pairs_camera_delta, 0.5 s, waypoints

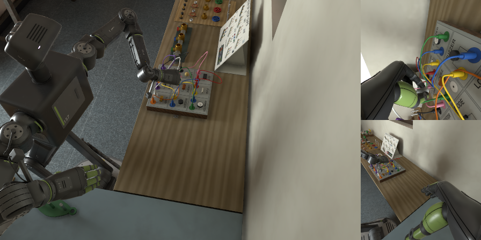R -310 163 853, -18 13 97, 94 -27 21, 96, tips 15 -12 123, 21 106 124, 4 106 125, -13 107 122, -28 104 102. L -22 -211 1523, 20 -15 97, -97 -19 17, 2, tips 17 -34 125, 16 -58 126, 7 -45 64, -10 -43 56, -22 -42 51. Base. Camera 1247, 2 -59 -81

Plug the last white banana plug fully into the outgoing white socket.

R: position x=+0 y=+0 z=+0 thumb thumb_x=+0 thumb_y=+0 thumb_z=+0 index index_x=+0 index_y=+0 index_z=+0 | L: position x=+0 y=+1 z=+9 rotation rx=-0.2 ry=+0.0 rz=-0.1 grip=-2 thumb thumb_x=+1 thumb_y=-9 thumb_z=-2 index index_x=+1 index_y=+9 index_z=-2 middle middle_x=+0 middle_y=+0 middle_z=+0 ring ring_x=+0 ring_y=+0 ring_z=+0 little little_x=+0 little_y=+0 little_z=+0 | base forward=+0 left=+0 turn_left=+0.0
